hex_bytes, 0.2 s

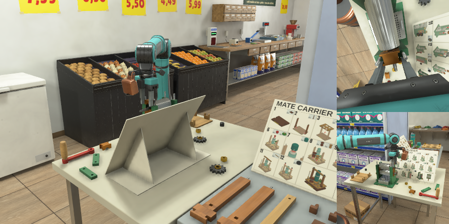R -101 383 1302, 0 100 0, 72 0 -69, 45. Base. Camera 1401, 0 31 95, 100 0 0

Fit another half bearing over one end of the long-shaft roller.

8077FE85D800800800ADA800800800
